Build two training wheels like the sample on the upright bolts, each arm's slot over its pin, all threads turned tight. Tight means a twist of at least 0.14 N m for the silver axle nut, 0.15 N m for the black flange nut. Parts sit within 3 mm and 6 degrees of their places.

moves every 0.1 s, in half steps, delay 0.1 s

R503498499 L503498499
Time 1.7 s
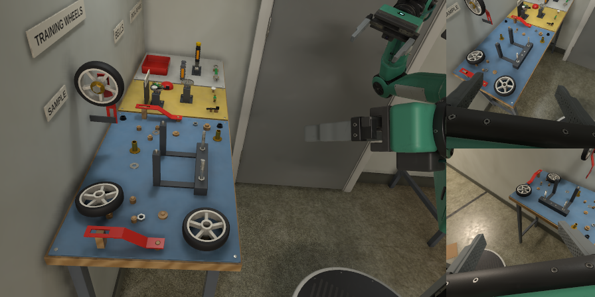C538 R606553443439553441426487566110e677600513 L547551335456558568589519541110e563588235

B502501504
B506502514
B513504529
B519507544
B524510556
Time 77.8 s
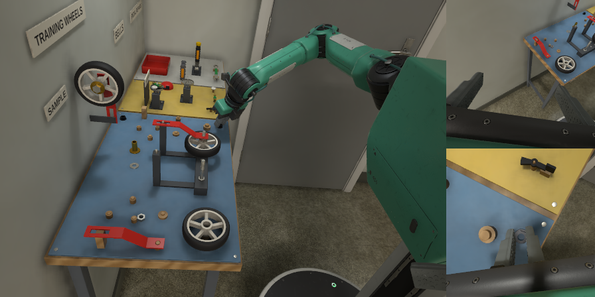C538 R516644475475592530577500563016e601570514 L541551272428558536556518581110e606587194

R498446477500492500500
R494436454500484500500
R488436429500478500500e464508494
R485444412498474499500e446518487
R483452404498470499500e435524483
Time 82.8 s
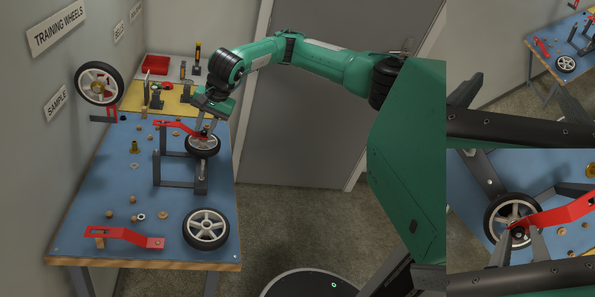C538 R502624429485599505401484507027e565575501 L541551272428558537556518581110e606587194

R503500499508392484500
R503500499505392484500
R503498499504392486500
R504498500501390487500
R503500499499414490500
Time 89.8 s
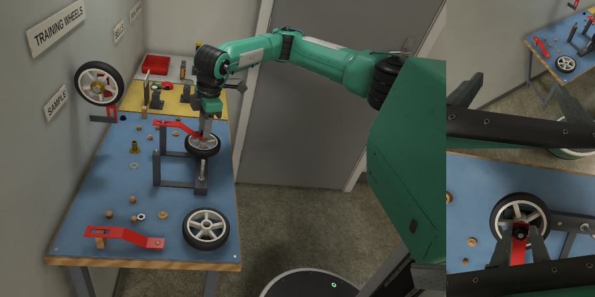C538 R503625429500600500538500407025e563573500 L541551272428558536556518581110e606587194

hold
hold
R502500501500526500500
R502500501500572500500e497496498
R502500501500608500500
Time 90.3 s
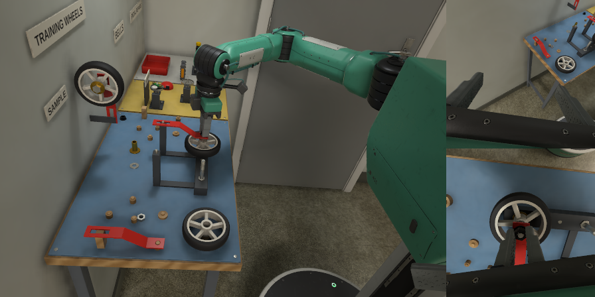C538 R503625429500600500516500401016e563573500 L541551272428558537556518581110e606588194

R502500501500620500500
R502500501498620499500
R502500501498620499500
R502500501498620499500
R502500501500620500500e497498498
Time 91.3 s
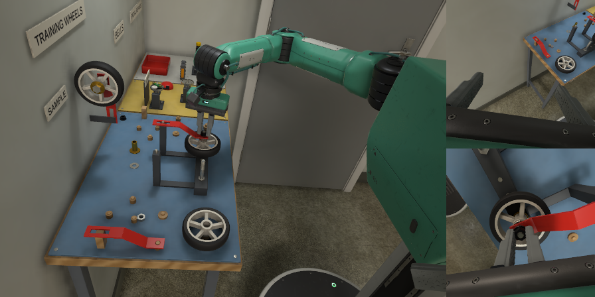C538 R503625429500600500410500543016e563575500 L541551272428558537556518581110e606588194

R502500501500620500500
R502500501500620500500e498502499
R502500501498622499500
R502500501498622499500
R502500501498620499500
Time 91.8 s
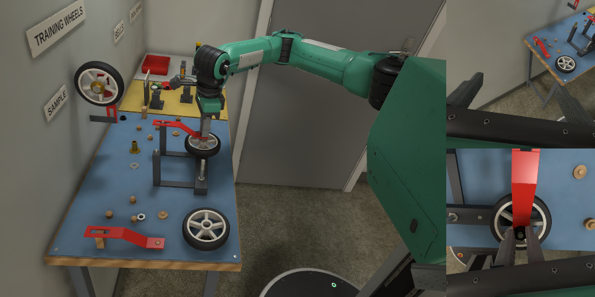C538 R503625429500600500496500600016e563576500 L541551272428558537556518581110e606588194

R502500501500620500500e497500498
R502500501500622500500
R502500501498622499500
R502500501498620499500
R502500501500620500500
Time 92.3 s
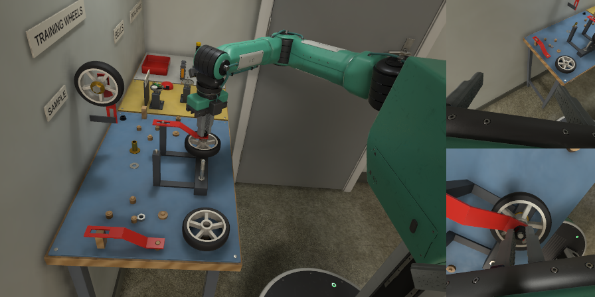C538 R503625429500600500587500550016e563577500 L541551272428558537556518581110e606588194

R502500501500620500500
R502500501500596500500
R502498501500550500500
hold
hold
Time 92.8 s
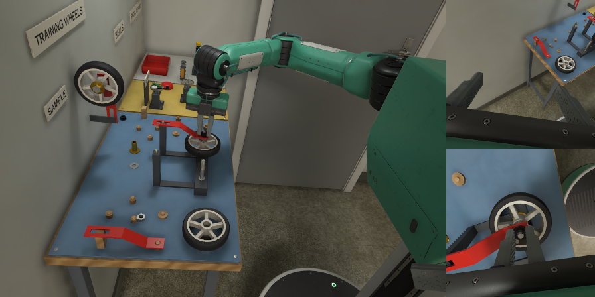C538 R503625429500600500599500487016e563578499 L541551272428558537556518581110e606588194

hold
R502498501499500502510
hold
hold
hold
R503500499500472500500e495492497
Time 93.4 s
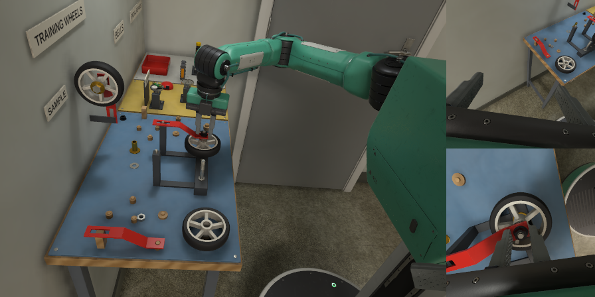C538 R503625429499600500599501487026e563578500 L541551272428558536556518581110e606588194

R503500499500426500500
R502498501500392500500
R502498501502382501500
R502498501502380501500
R502498501502380501500
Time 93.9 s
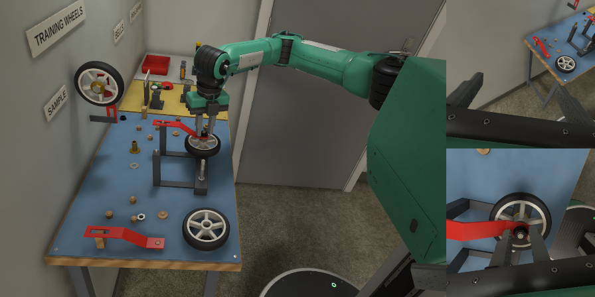C538 R503625429500600500580500560026e563577500 L541551272428558537556518581110e606588194

R502498501502378501500e499490502
R502500501502378501500
R502498501500380500500
R503498499500380500500
R503498499500378500500
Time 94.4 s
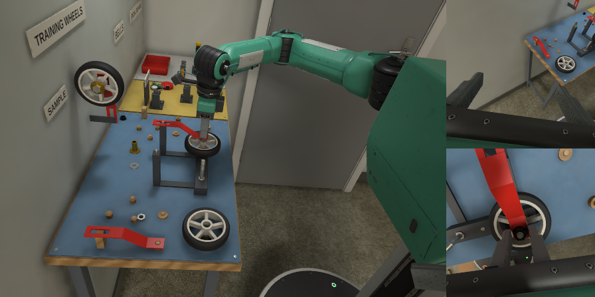C538 R503625429500600500484500599026e563576500 L541551272428558536556518581110e606588194

R503500499502378501500
R502500501501380503500e498492499
R502498501500380500500
R502496501500378500500
R503498499500378500500
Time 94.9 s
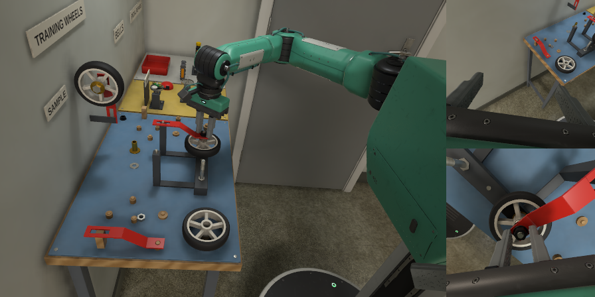C538 R503625429500600500405500532026e563575500 L541551272428558536556518581110e606588194

R502500501500380500500
R502500501502380501500e497496498
R502498501502378501500
R503498499500378500500
R503498499500378500500
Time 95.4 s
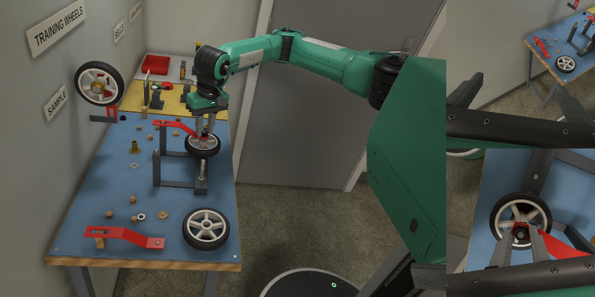C538 R503625429500600500428500430026e563574500 L541551272428558537556518581110e606588194

R502498501500380500500e497494498
R502498501502380501500
R500498500502378501500
R503500499500404500500
R502498501500452500500
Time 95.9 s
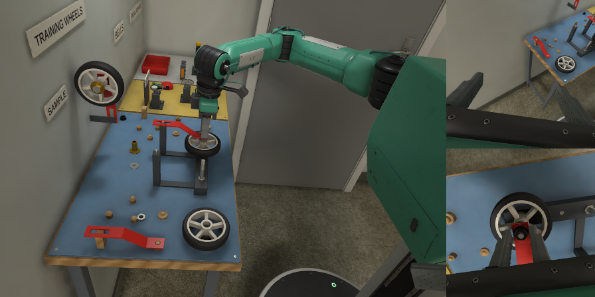C538 R503625429500600500528500404026e563573500 L541551272428558536556518581110e605588194

R502498501499488502474
hold
R503498499500500500500
R502498501
R502498501500526500500
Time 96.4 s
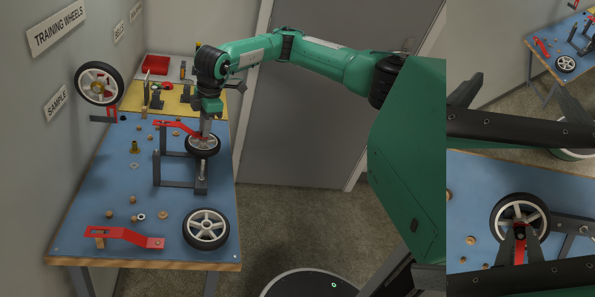C538 R503625429500600500539500408016e563573500 L541551272428558536556518581110e605588194

R502498501500572500500e495498497
R502498501500608500500
R502498501498620499500
R502498501498620499500
R502498501498620499500
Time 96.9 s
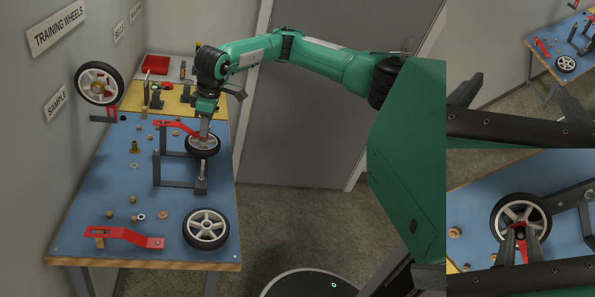C538 R503625429500600500464500407016e563574500 L541551272428558536556518581110e606587194

R502498501498622499500e498500499
R502498501498622499500
R502498501500620500500
R502498501500620500500
R502498501500620500500
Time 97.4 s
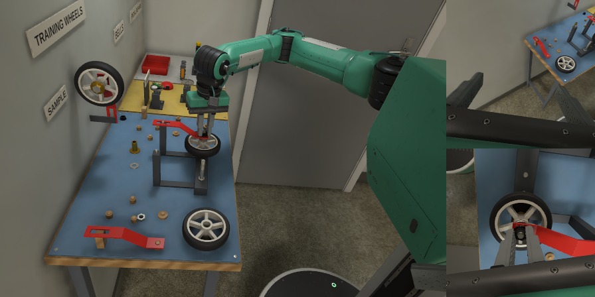C538 R503625429500600500401500488016e563575500 L541551272428558537556518581110e606588194

R502498501498622499500e498500499
R502498501497622501500
R502498501500622500500
R502498501500620500500
R502498501500620500500
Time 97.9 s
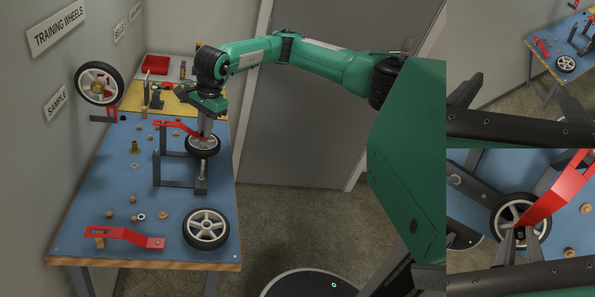C538 R503625429500600500444500583016e563576500 L541551272428558536556518581110e606588194

R502498501498622499500e500500500
R502498501498622499500
R502498501498622499500
R502498501500620500500
R502498501500620500500
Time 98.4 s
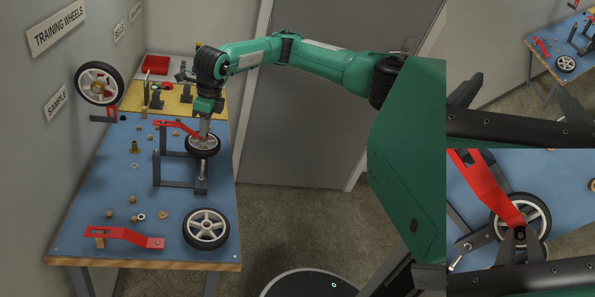C538 R503625429500600500547500588016e563577500 L541551272428558537556518581110e606588194

R502498501500622500500
R502498501498622499500e498500499
R502498501498620499500
R502498501500594500500
R502498501500550500500
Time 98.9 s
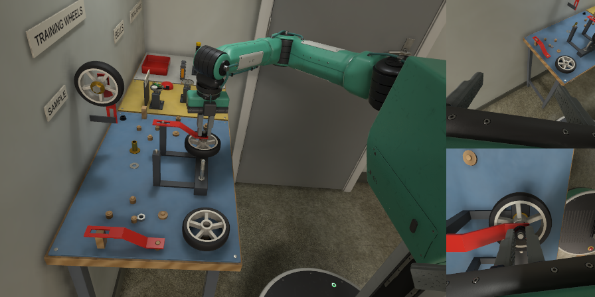C538 R503625429500600500600500501016e563578500 L541551272428558537556518581110e606588194

hold
hold
hold
R502498501500500500510
hold
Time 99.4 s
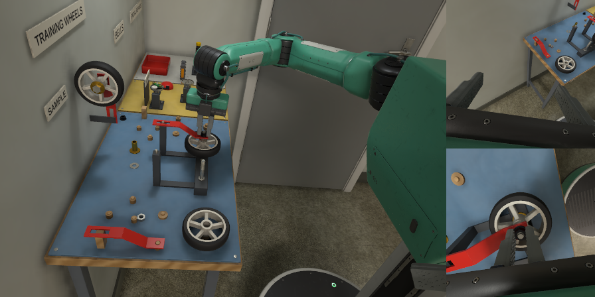C538 R503625429500600500599500488020e563578500 L541551272428558537556518581110e606588194

hold
hold
R503500499500472500500
R503500499499426502500
R502498501499394502500
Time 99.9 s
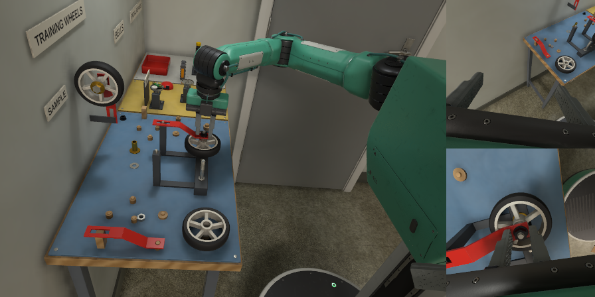C538 R503626429500600500599500511026e563578500 L541551272428558537556518581110e606588194

R502498501502382501500
R502498501502378501500e497490501
R503498499502378501500
R502498501502380501500
R502498501500378500500
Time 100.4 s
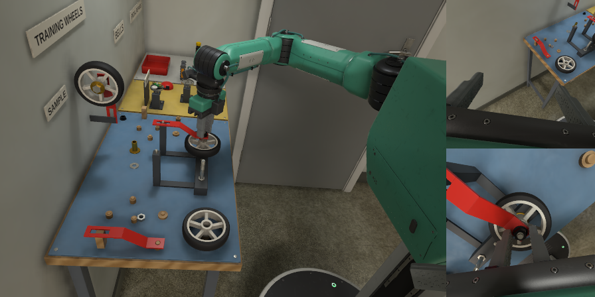C538 R503625429500600500537500593026e563576500 L541551272428558536556518581110e606587194

R502500501500378500500
R502498501499380502500
R503498499501380503500e498492499
R503498499502378501500
R500498500502378501500
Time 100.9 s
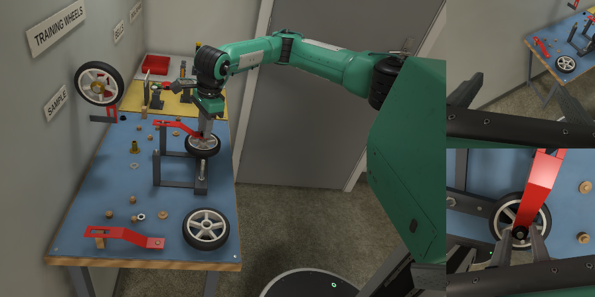C538 R503625429500600500434500575026e563575500 L541551272428558537556518581110e606588194

R500500500500380500500
R502498501500380500500
R502498501500380500500e499490502
R502498501502378501500
R503498499502378501500
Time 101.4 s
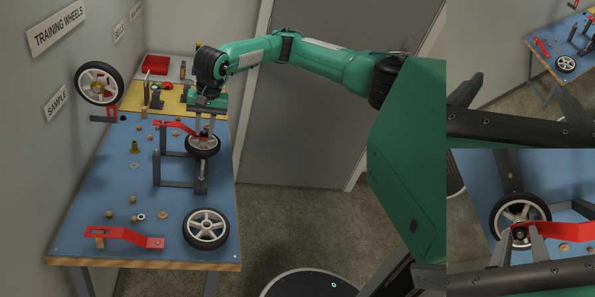C538 R503626429500600500403500477026e563574500 L541551272428558536556518581110e606588194

R503498499500378500500
R502498501500380500500
R502498501500380500500
R503498499502378501500
R503498499502378501500e499492502
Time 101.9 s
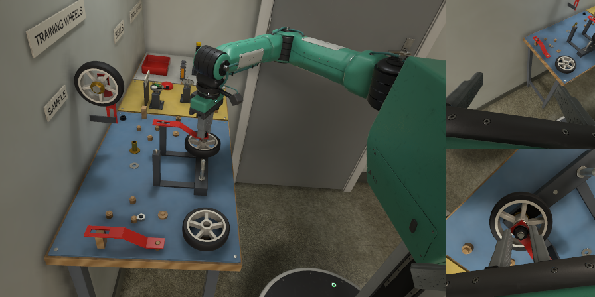C538 R503625429500600500475500403026e563574500 L541551272428558536556518581110e606588194

R502500501500378500500
R502498501500406500500
R502498501500452500500
R502498501500486500474
hold
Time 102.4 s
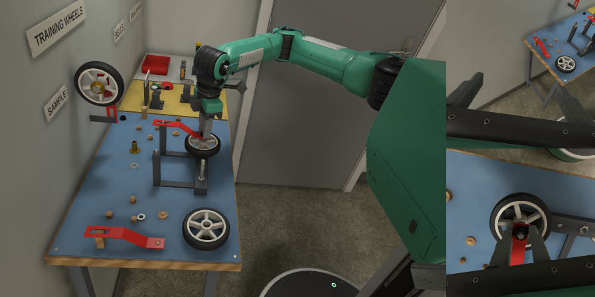C538 R503625429500600500540500408017e563573500 L541551272428558536556518581110e606587194

hold
hold
R500498500499526502500
R500498500500574500500
R502498501500608500500
R502498501500620500500
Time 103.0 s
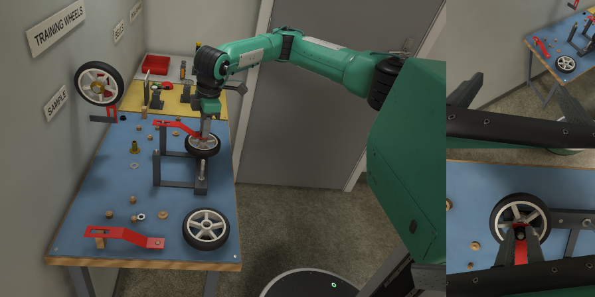C538 R503625429500600500507500400016e563574500 L541551272428558537556518581110e606587194

R502498501500620500500e498498499
R502498501500622500500
R502498501500622500500
R502498501498622499500
R502498501497622501500
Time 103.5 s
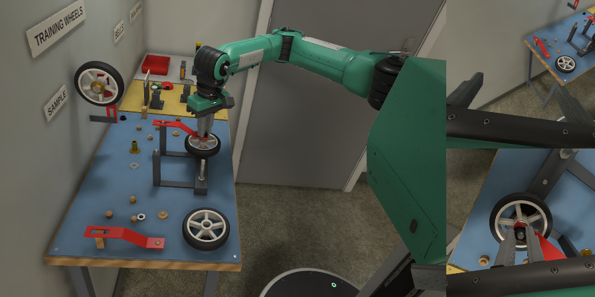C538 R503626429500600500415500447016e563575500 L541551272428558537556518581110e606588194

R502498501499622502500
R502498501500620500500e497498498
R502498501500622500500
R502498501498622499500
R502498501498622499500
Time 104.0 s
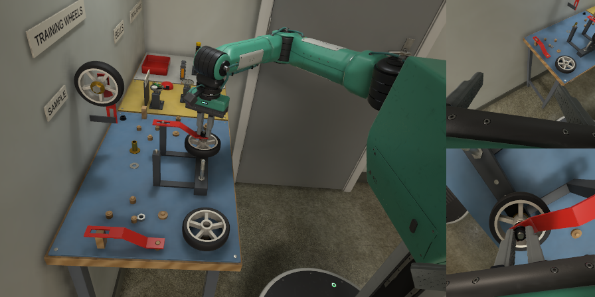C538 R503626429500600500414500552016e563575500 L541551272428558537556518581110e606588194

R502498501498620499500
R502498501500622500500
R502498501500622500500e497500498
R502498501498622499500
R502498501498620499500
